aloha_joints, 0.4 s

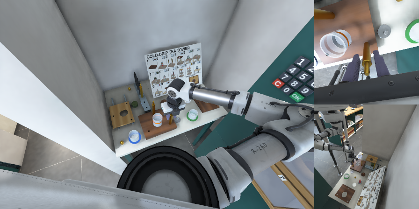R joints 64 97 -105 130 85 -74 37, 600 -9 857, 0 0 -100, 48 -88 0, 30. Torso joints 668. Base. Head 9 54. Camera 242 12 1450, 58 10 -81, 16 -99 0
[1.125, 1.695, -1.837, 2.276, 1.489, -1.286, 0.643, 0.27, 0.668, 0.000, 0.000, 0.000, 0.163, 0.942]

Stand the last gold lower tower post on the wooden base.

[1.154, 1.771, -1.709, 2.295, 1.628, -1.333, 0.618, 0.27, 0.665, 0.000, 0.000, 0.000, 0.162, 0.941]
